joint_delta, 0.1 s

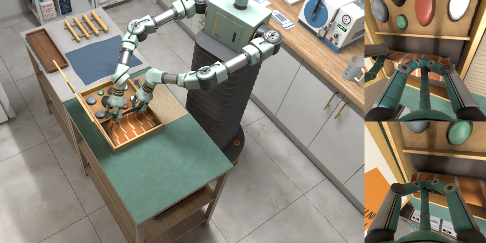R joints 73 29 -92 60 -119 57 65, 698 -212 83, 39 16 -91, -67 72 -16, 1, tips 0 -10 145, 7 3 144, -8 3 144. L joints 78 -13 -110 58 -130 67 -100, 568 -175 83, 35 -15 -93, -91 -28 -29, 0, tips 0 6 148, 6 -3 148, -8 -7 149. Torso joints 496. Base. Camera 1388 669 1604, -49 -33 -81, -65 76 9

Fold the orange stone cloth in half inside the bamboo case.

R535472488501489542516499t500511494i486493491m514493491 L538551510572510513503518t500482490i478512484m525516482 B500500500
